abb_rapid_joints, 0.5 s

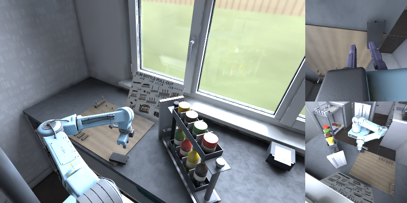R joints -81 90 -89 122 56 109 -5, 430 217 102, 0 0 -100, -94 -34 0, 29. Torso joints 588. Base. Camera -80 -275 886, 69 43 -58, 54 -84 1
MoveAbsJ [-81.5,89.9,-88.9,121.6,55.7,108.5,-4.9], vmax, fine, tool0;
g_MoveTo 28.7;
Set_torso [588.1];
Set_base [0.0,0.0,0.0];

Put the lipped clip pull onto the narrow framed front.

MoveAbsJ [-87.8,96.2,-85.2,125.3,62.7,109.3,1.3], vmax, fine, tool0;
Set_base [0.0,0.2,0.0];
